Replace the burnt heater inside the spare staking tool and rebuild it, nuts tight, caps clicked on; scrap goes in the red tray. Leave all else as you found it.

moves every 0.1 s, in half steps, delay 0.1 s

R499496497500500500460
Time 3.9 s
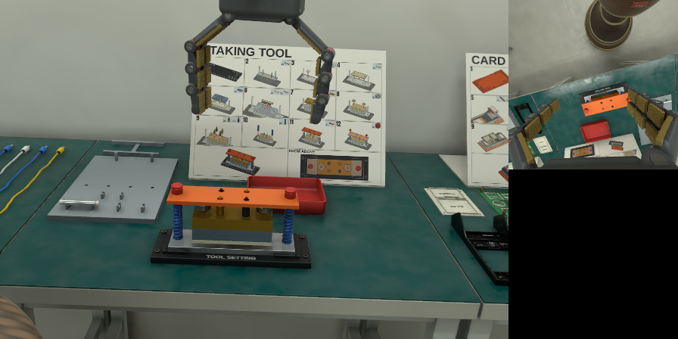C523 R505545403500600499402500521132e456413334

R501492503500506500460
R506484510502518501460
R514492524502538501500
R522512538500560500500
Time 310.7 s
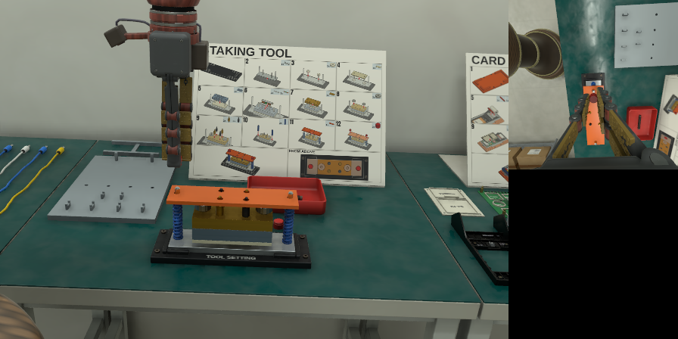C523 R475568429500600500499500600015e451426356

hold
R499498497
hold
hold
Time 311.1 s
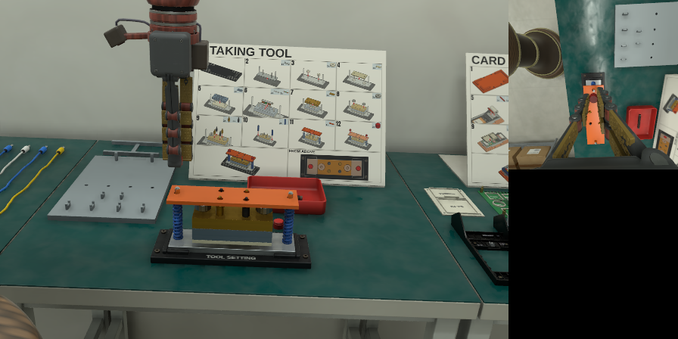C523 R475567429500600500499500600015e451426356

R498500499
hold
hold
hold
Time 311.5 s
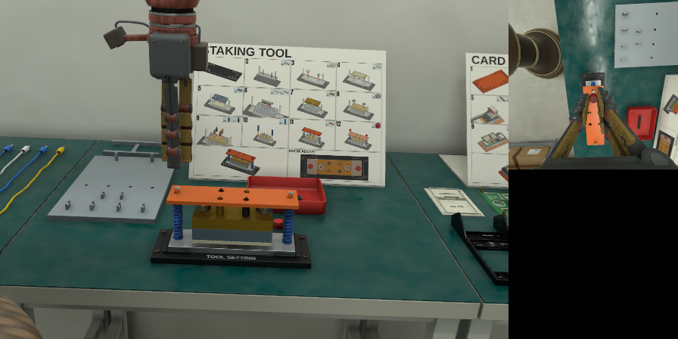C523 R475568429500600500499500600015e451426356

R502516497
R504534498
R503544499
R501536498
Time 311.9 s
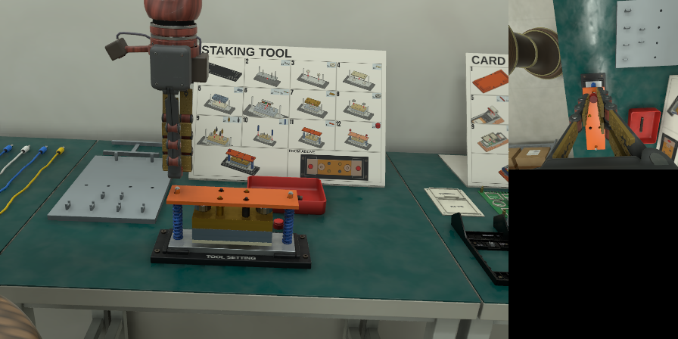C523 R475573429500600500499500600015e452428359

R499526497
R499518497
R499516497
R501514498
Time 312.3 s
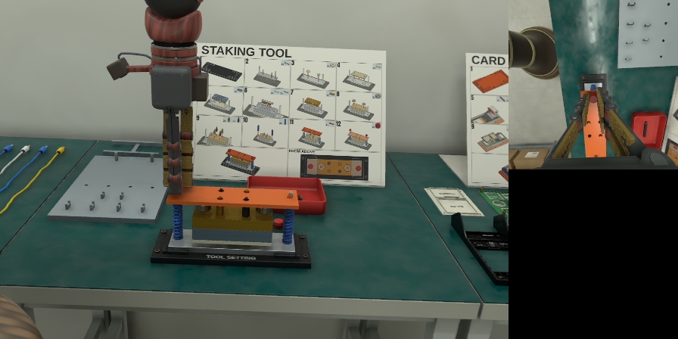C523 R475579429500600500499500600015e453431362

R501512498
R501510498
R501506498
R501500498
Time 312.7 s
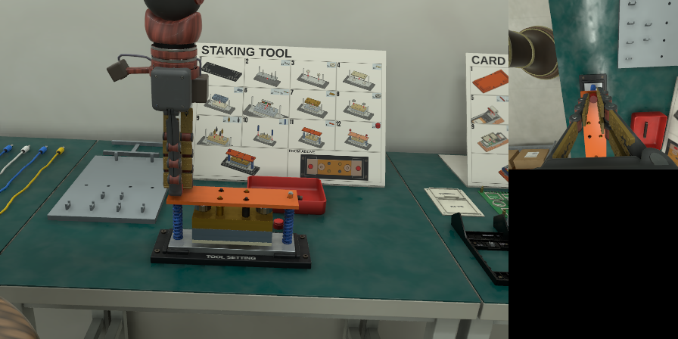C523 R475579429500600500499500600015e453432363

R501496498
R501492498
hold
hold
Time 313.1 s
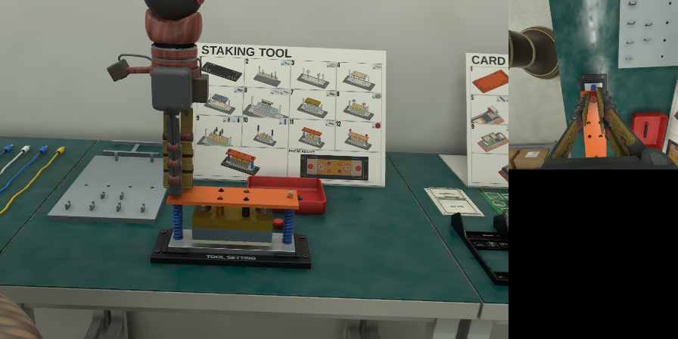C523 R475579429500600499499501600015e453432362

R501492498502500501516
hold
hold
hold
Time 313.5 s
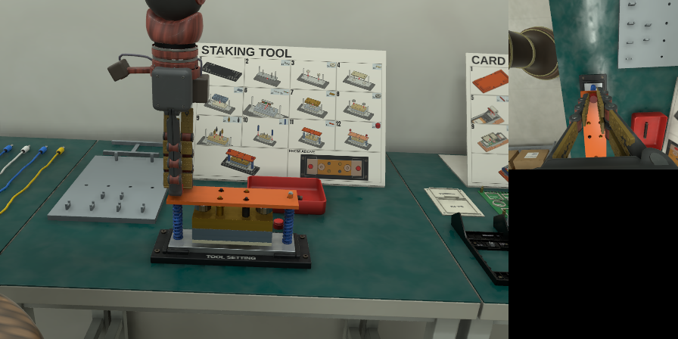C523 R475579429499600500499500600018e453432362

hold
hold
hold
hold
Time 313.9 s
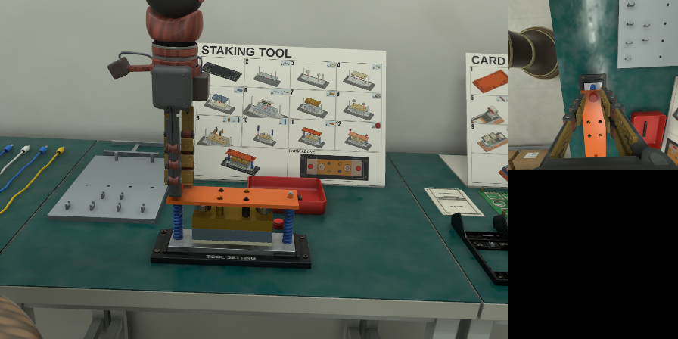C523 R475579429499600500499500600032e453431362

R499486497
R499464497
R508448502
R521442508
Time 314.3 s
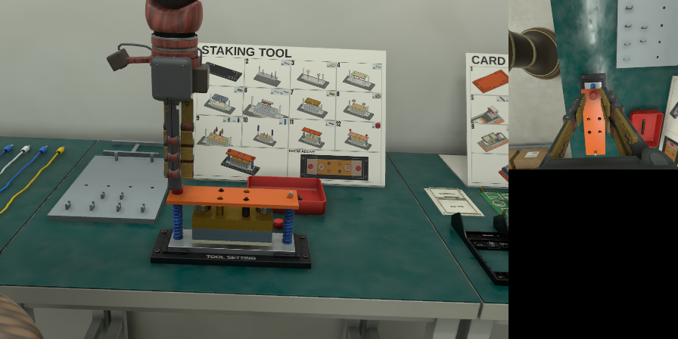C523 R475574429500600500499500600032e452430360

R542444520
R564446533
R581456540
R591468543
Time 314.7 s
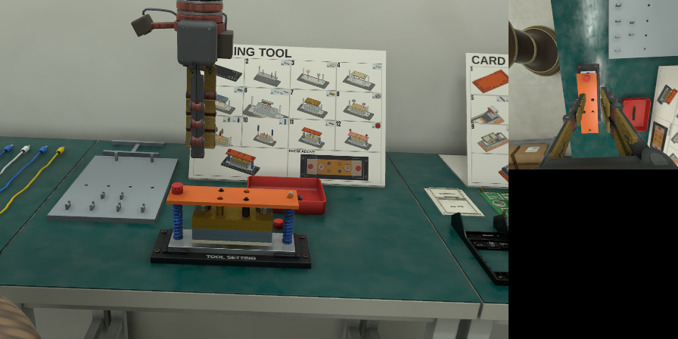C523 R485563434499600500499500600032e455427358

R592490544
R588514544501500498500
R579540539
R567564532
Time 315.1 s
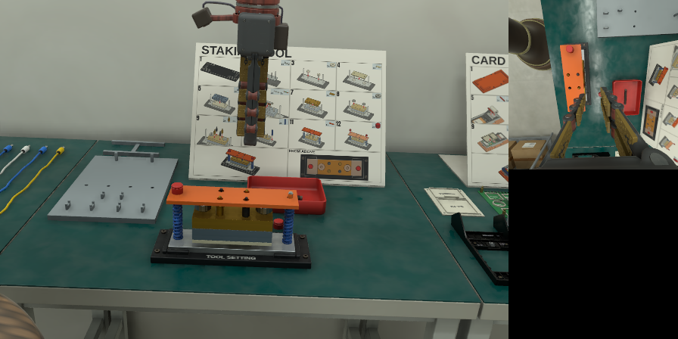C523 R505563444499600500499500600032e464434365

R550582525
R534596517
R520598509
R510592503
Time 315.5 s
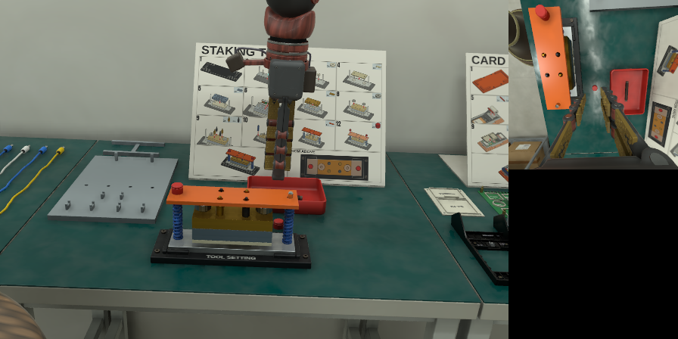C523 R515582450499600499499501600032e474447375

R503574502
R500556500
R497534498
R497514498
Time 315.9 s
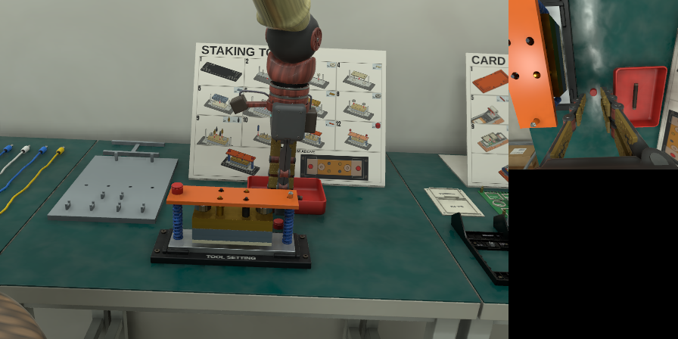C523 R517597450499600500499500600032e477458381

hold
hold
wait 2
R497496498
R497494498
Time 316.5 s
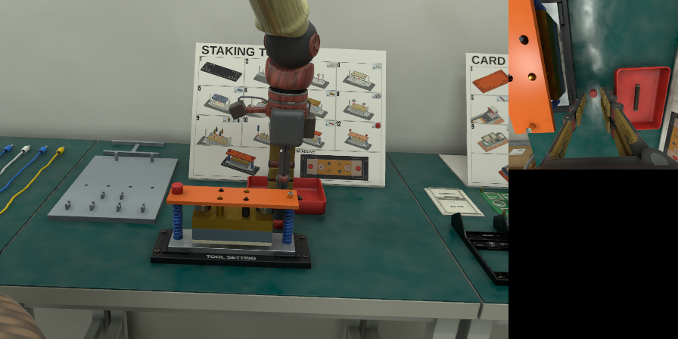C523 R516598450500600500499500600032e478459381

hold
hold
hold
R498512499
R498526499
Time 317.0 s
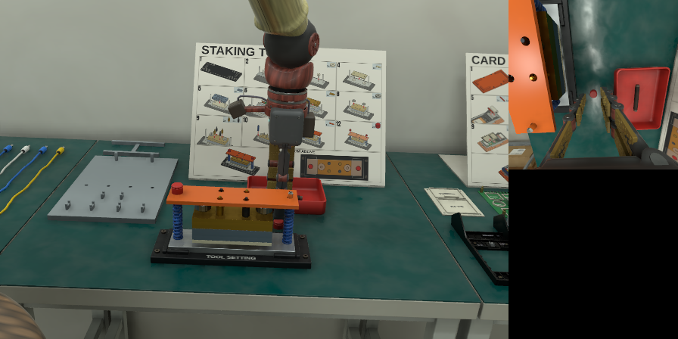C523 R516598450500600500499500600032e477459381

R499532497
R500524500
R498512496
hold
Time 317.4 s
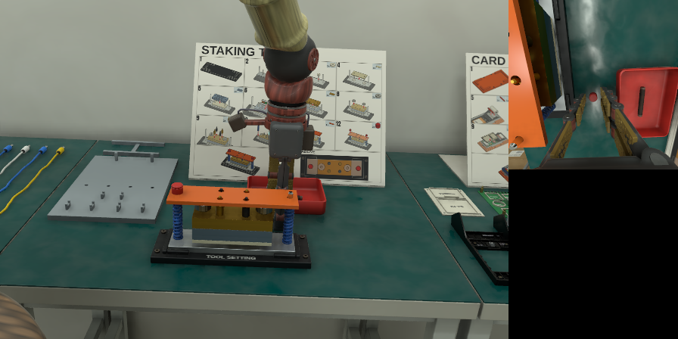C523 R516604450499600500499500600032e478463383

hold
R498496499
R498498499500500500477
hold
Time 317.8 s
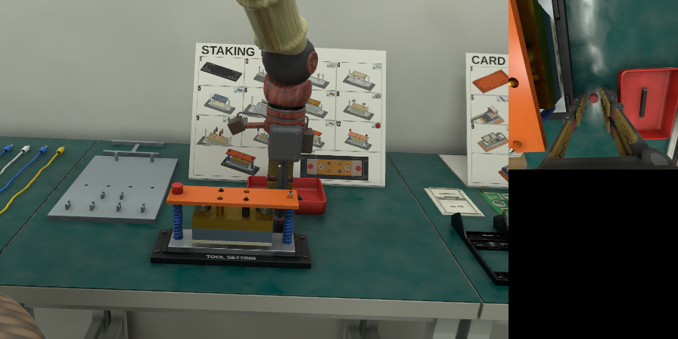C523 R516605450500600500499500600032e478463383

hold
hold
hold
hold
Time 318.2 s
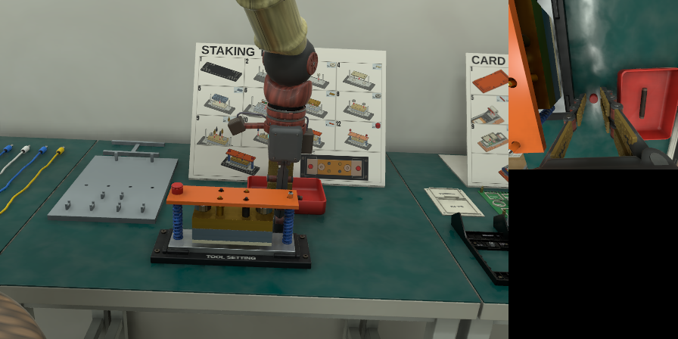C523 R516605450499600500499500600027e479463383

hold
hold
hold
hold
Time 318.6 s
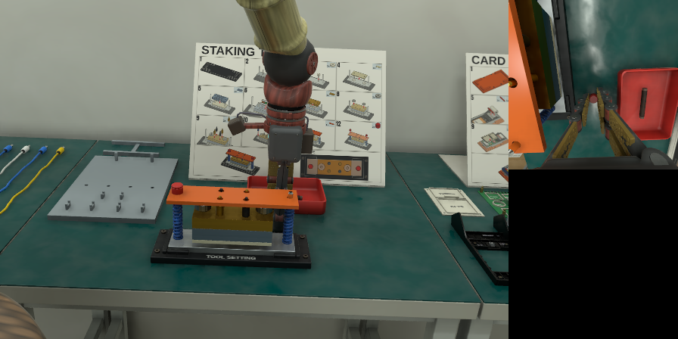C523 R516605450499600500499500600016e479463383

R498492499
R498476499
R499454497
R499424497
